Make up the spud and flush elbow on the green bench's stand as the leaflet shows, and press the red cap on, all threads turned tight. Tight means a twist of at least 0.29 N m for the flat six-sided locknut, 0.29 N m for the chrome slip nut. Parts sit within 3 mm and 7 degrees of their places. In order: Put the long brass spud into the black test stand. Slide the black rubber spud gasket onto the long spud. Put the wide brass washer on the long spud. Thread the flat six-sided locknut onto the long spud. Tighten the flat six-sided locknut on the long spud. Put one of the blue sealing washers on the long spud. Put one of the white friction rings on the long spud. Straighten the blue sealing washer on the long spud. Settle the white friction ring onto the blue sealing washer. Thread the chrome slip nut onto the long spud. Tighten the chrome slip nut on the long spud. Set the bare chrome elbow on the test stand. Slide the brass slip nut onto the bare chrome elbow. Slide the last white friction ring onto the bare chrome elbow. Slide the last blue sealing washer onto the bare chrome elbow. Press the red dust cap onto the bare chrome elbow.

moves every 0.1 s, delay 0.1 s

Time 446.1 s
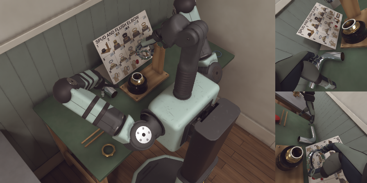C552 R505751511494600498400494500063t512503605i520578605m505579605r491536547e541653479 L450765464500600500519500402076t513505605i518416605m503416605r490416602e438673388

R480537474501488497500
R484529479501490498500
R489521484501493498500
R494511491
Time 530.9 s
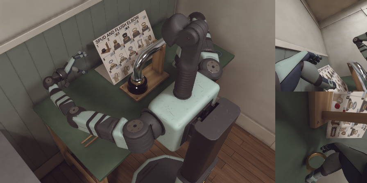C552 R566796537549573549429501570080t512491604i520587605m505587605r491534555e565690511 L431736483583539540495576435076t513505604i518416606m503417605r490417602e436727396

R500494502490501510500
R501493502489501512500e489484493
R504495502485501516500e517487500
R505496503482500520500e532489503
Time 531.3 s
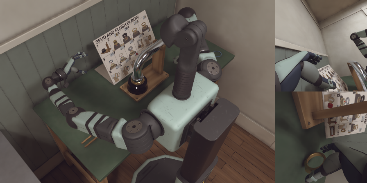C552 R566795538535587533430501571080t512491604i520587605m505587605r491534555e559683508 L430736482583539540496576435076t513505604i518416606m503417605r490417602e436727396

R504496505479500523500e539493503
R504496505477500524500
R504497505476500525500
R505499505475500525500
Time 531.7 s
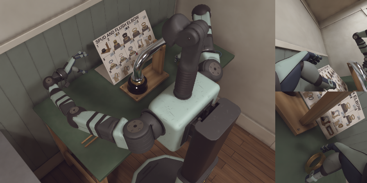C552 R567794539507600506429500571080t512491604i520587605m505587605r491534555e573681509 L431736482583539540496576435076t513505604i518416606m503417605r490417602e436727396

R506500504475500525500
R506501503475500524500
R505502502479500520500
R504501502485500515500
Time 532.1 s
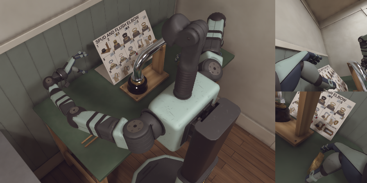C552 R568794541469589467429501570080t512491604i520587605m505587605r491534555e597696508 L431736483583539540496575435076t513505604i518416606m503417605r490417602e436727396

R502501501488500513500
R501501500489500511500e521536491 Le502501503
R503500501491500509500
R502500500493500507500e510529493
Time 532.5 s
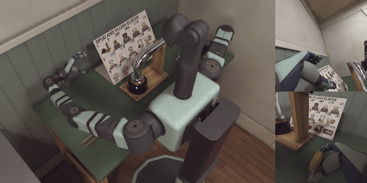C552 R569795541455576453428501570080t512491604i520587605m505587605r491534555e608710504 L431736482583539540496576435076t513505604i518416606m503417605r490417602e436727396

R501499500495501506500
R500499499
hold
hold
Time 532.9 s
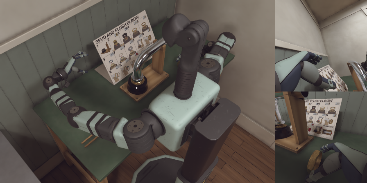C552 R570795542451571450429501571080t512491604i520587605m505587605r491534555e610716502 L431736483583539540496576435076t513505604i518416606m503417605r490417602e436727396

hold
hold
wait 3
R499498498
hold
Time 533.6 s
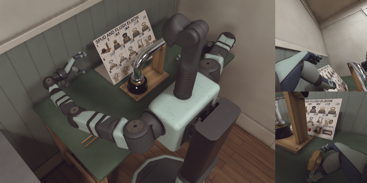C552 R569795542451571450429500570080t512491604i520587605m505587605r491534555e609716502 L431736482583539540496576435076t513505604i518416606m503417605r490417602e436727396

hold
R499501496499501501500
R498504494
R499503494
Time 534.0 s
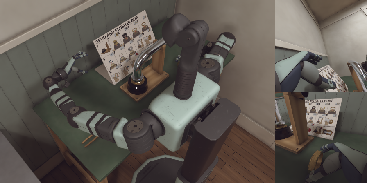C552 R569796541450570450430501571080t512491604i520587605m505587605r491534555e610716502 L431736482583539540496576435076t513505604i518416606m503417605r490417602e436727396

hold
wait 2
Rt500505501i500494501m500497500
Rt500507501i500493501m500496500
Ri500494500m500496499
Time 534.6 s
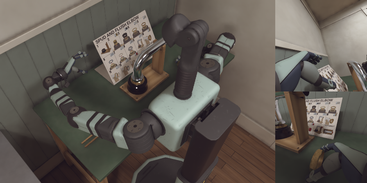C552 R569796540450570450430500571080t513493604i520586605m505587605r491534555e610717502 L431736482583539540496576435076t513505604i518416606m503417605r490417602e436727396

Rt500504500i500496500m500496500
Rt500503500i500496500m500495500
Rt500503499i500495500m500494500
Rt500503500i501500500m500495500
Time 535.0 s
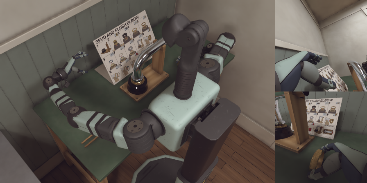C552 R569796540450570450430500571068t513499605i520579605m505581605r491534555e610717502 L431736482583539540496576435076t513505604i518416606m503417605r490417602e436727396

Rt500499500i500501500m500495500
Rt500506500i500497500m500498500
Rt501517501i499491501m500493500r500500498
Rt501527499i499487500m500489499
Rt501529498i499486500m500487499r500500497
hold
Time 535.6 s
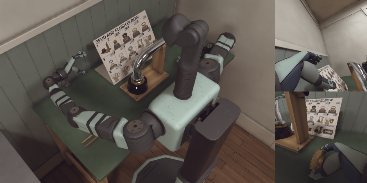C552 R569796540450570450430500571062t513502605i520577605m505577605r491534554e610717502 L431736482583539540496576435076t513505604i518416606m503417605r490417602e436727396

Rr500500498
Rr500500498
Rr500500498
hold
R500494499r500501498
R500487499
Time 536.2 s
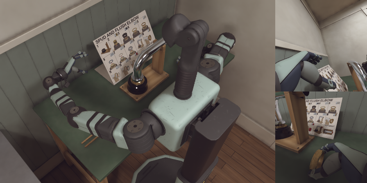C552 R569796540450570450430501571062t512502605i520577605m505577605r491534550e610717502 L431736482583539540496576435076t513505604i518416606m503417605r490417602e436727396

R498480499
R496474499m500486499r500501498e492478507
R495471499501500500500
R491465501501500499500
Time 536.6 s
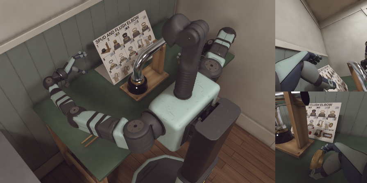C552 R568788541450570450430500571062t512502605i520576605m505577605r491535548e608710504 L431736482583539540496576435076t513505604i518416606m503417605r490417602e436727396

R486459503502500498500
R481453505503500497500
R479452505503499496500e475454500
R476453505503499496500t503527497m500486498r500501500
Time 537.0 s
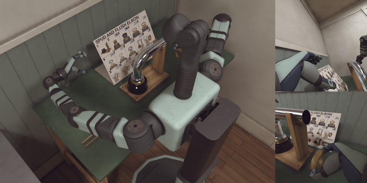C552 R561770543452574453430500571062t512502605i520576605m505577605r491536547e599692507 L431736483583539540496576435076t513505604i518416606m503417605r490417602e436727396

R474455505504499496500
R472457506504499496500
R473461506503499497500
R477468505503499498500
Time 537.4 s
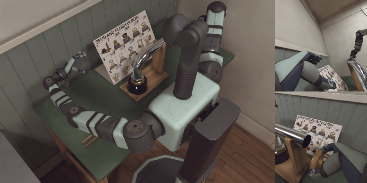C552 R550751546457579456429500570062t513502605i520576605m505577605r491537547e588674504 L431736482583539540496576435076t513505604i518416606m503417605r490417602e436727396

R484477503502500498500
R492487501501500499500
R497494499
hold
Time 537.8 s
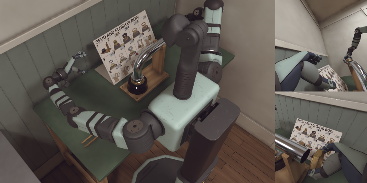C552 R544743548459581458429500570062t513502604i520577605m505577605r491537547e582667501 L431736482583539540496576435076t513505604i518416606m503417605r490417602e436727396

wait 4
R501499498
hold
R501499498
hold
hold
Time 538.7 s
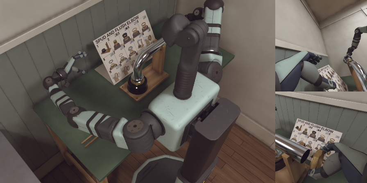C552 R544743548459581458429500570062t513502604i520577605m505577605r491537547e582667501 L431736483583539540496576435076t513505604i518416606m503417605r490417602e436727396

R499499498t500527498i499486500m500487498
R494500493501499499500
R489500487502499498500
R488499486
R490499487501499499500
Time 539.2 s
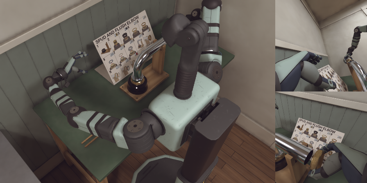C552 R540744544461582459428500569062t512502605i520576605m505577605r491537547e578664499 L431736483583539540496576435076t513505604i518416606m503417605r490417602e436727396

R493500490
R495501493
R497502496498500502500
R499502497496500504500t503528498
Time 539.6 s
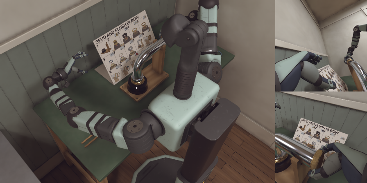C552 R538744542462583459427501569062t512502605i520576605m505577605r491537547e576662499 L431736482583539540496576435076t513505604i518416606m503417605r490417602e436727396

R499502497493500507500
R498503497491500509500
R497501495493500507500
R495500493
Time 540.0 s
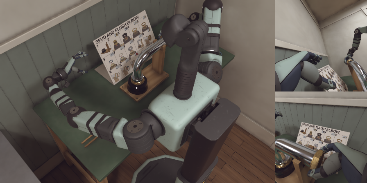C552 R537745541453573450427500569062t514502605i520576605m505577605r491537547e581668502 L431736482583539540496576435076t513505604i518416606m503417605r490417602e436727396

R495499493
R497499495500500500500
hold
hold
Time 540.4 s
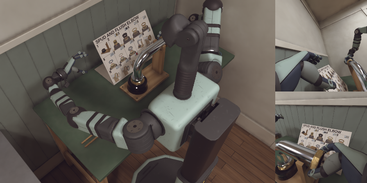C552 R535745539452572449427500569062t514502605i520576605m505577605r491537547e582668502 L430736482583539540496576435076t513505604i518416606m503417605r490417602e436727396

R498499497
R495499494t500527498
R493499492
R494499492
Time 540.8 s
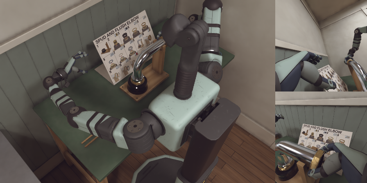C552 R534745538452571449427500569062t513502605i520576605m505577605r491537547e581668502 L431736483583539540496576435076t513505604i518416606m503417605r490417602e436727396

R497499494
R499499497
hold
hold
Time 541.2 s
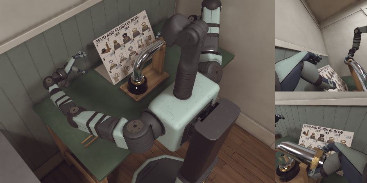C552 R533745537452571449427500569062t513502605i520576605m505577605r491537547e580667501 L431736483583539540496576435076t513505604i518416606m503417605r490417602e436727396

Rt500521499i499490500m500490499
Rt500507500i500497500m500497500
Rt500499500i500501500m500501500
hold
Ri500501500m500501500
Rt500500501i500501500m500501500
Rt500498500i500503500m500503500
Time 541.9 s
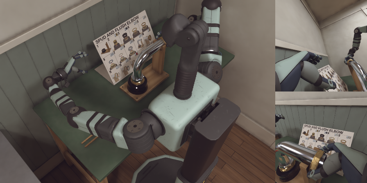C552 R533745537452571449427500569066t513499604i520577605m505579605r491537547e580666501 L431736482583539540496576435076t513505604i518416606m503417605r490417602e436727396

Rt500494500i501508500m500506500r500499502
Rt500492499i500508500m500508500r500498505
Ri500506499r500498506
R500500498i500503499r500499505
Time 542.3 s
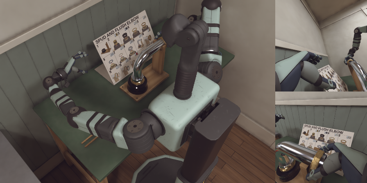C552 R533745536452571449427500569078t513493604i520585605m505584605r491535549e580667501 L431736482583539540496576435076t513505604i518416606m503417605r490417602e436727396

Rr500499503
Ri500501500r500500502
hold
R501498499
R504493503
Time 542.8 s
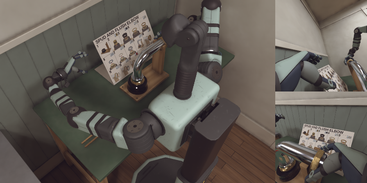C552 R533745536452571449427500568080t513491604i520588605m505587605r491534555e580667501 L431736483583539540496576435076t513505604i518416606m503417605r490417602e436727396

R508487507
R514486512
R517487516
R516491515
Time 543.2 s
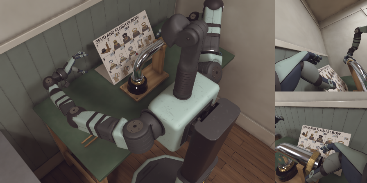C552 R537741541452572449427500569080t513491604i520588605m505587605r491534555e585667501 L431736482583539540496576435076t513505604i518416606m503417605r490417602e436727396

R512494511
R506497505
hold
hold
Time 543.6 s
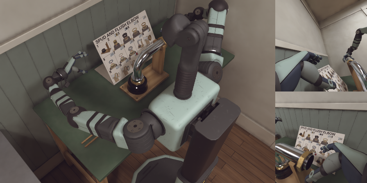C552 R541739546452571449427500569080t513491604i520588605m505587605r491534555e588670502 L431736483583539540496576435076t513505604i518416606m503417605r490417602e436727396

hold
hold
hold
R495501492
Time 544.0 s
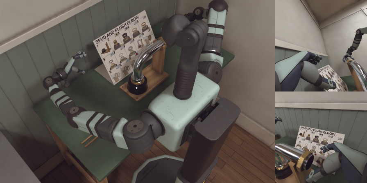C552 R541739545452571449427500569080t513491604i520588605m505587605r491534555e588670502 L431736482583539540496576435076t513505604i518416606m503417605r490417602e436727396

R490503486500501501500
R488505483500502501500
R487506483
R489507486500501500500
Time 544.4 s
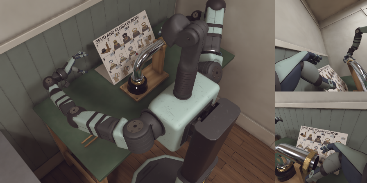C552 R537741540451571450428500570080t513491604i520588605m505587605r491534555e584667501 L431736482583539540496576435076t513505604i518416606m503417605r490417602e436727396

R492509490
R494509492
R495507493
R497503495
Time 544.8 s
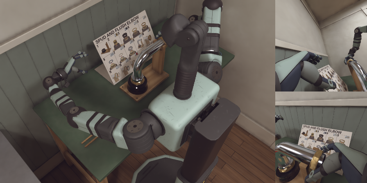C552 R533745536450571450429500570080t513491604i520588605m505587605r491534555e580666501 L431736483583539540496576435076t513505604i518416606m503417605r490417602e436727396

hold
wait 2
Rt500506501i500495501m500496500
Rt500508501i500493501m500495500
Rm500495500
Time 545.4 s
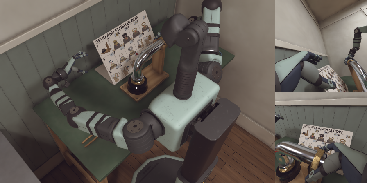C552 R533746536450571450429500570080t513492604i520586605m505586605r491534555e580666501 L431736482583539540496576435076t513505604i518416606m503417605r490417602e436727396

R500499498t500504500i500498500m500495500
Rt500504500i500502500m500495500
Rt500504500m500495500
Rt500504500m500499500
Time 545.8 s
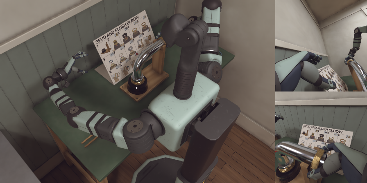C552 R533746536450571450429500570069t513500605i520583605m505580605r491534555e580666501 L431736483583539540496576435076t513505604i518416606m503417605r490417602e436727396

Rt499500500
Rt500504500i500497500m500497500
Rt500509501i500495501m500494500r500500498
Rt501512500i500494501m500493500
Rr500500498
Rm500492500r500500498
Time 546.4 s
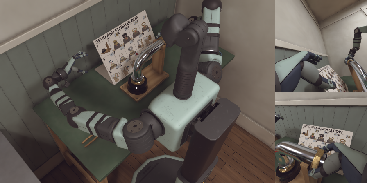C552 R533746536450571450429500570064t513503605i520582606m505580605r491534553e580666501 L431736483583539540496576435076t513505604i518416606m503417605r490417602e436727396

Rt500510500r500500498
Rr500500498
Rr500500498
hold
R499499497r500501498
R498499496
R498499496
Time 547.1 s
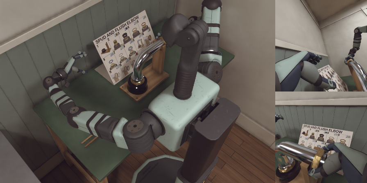C552 R533746536450571450429500570064t513503605i519582606m505579605r491535549e580666501 L431736483583539540496576435076t513505604i518416606m503417605r490417602e436727396

R498499496r500501498
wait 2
Rt500505500i500498500m500496500
Rt501500500i501500500m500499500r500499501
Rt500499500i500501500m500501500
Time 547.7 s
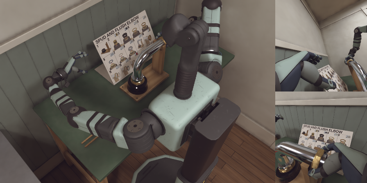C552 R533746536450571450429500571066t513503605i519582605m505580605r491536547e580666501 L431736483583539540496576435076t513505604i518416606m503417605r490417602e436727396

Rr500500501
Rt500499500i500501500m500501500
Rm500501500
Rt500495500i500502500m500505500
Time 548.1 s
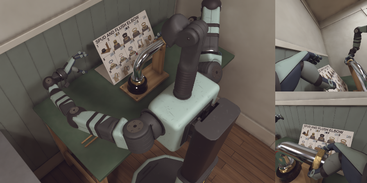C552 R532746535450571450429500570069t513501604i519585605m505581605r491536548e579666501 L431736482583539540496576435076t513505604i518416606m503417605r490417602e436727396

Rt501489499i501503500m500507500r500499503
Rt500490499i501504499m501505500r500498505
Rt500495499r500498505
Rr500499504
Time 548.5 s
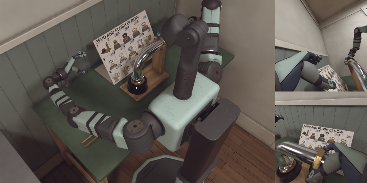C552 R532746535450571450429500570080t513491604i520589605m505587605r491534553e579666501 L431736482583539540496576435076t513505604i518416606m503417605r490417602e436727396

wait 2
Ri500499500
R502496501
R506490505i500499500r500500501
R511487510
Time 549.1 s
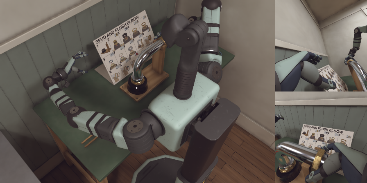C552 R532745536450571450429500570080t513491603i520588604m505587605r491534555e580666501 L431736482583539540496576435076t513505604i518416606m503417605r490417602e436727396

R516487514
R517489515
R515492513
R510496508
